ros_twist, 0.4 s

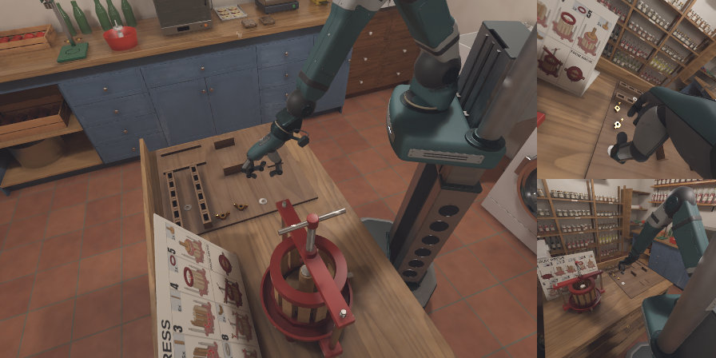R 499 291 157, -6 18 -98, 96 29 -1, 22, tips 16 22 106, 17 73 108, 6 44 74. Base. Camera 330 877 774, 18 -68 -71, -98 -21 -5

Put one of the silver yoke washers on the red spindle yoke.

twist: {linear: {x: 0.036, y: -0.056, z: -0.202}, angular: {x: 0.13, y: -0.02, z: -0.25}}
gripper: {position: 0.021}
thumb: {thumb_x: 0.000, thumb_y: 0.000, thumb_z: 0.000}
index: {index_x: 0.000, index_y: 0.000, index_z: 0.000}
middle: {middle_x: 0.000, middle_y: 0.000, middle_z: 0.000}
cmd_vel: {linear: {x: 0.000, y: 0.000}, angular: {z: 0.000}}
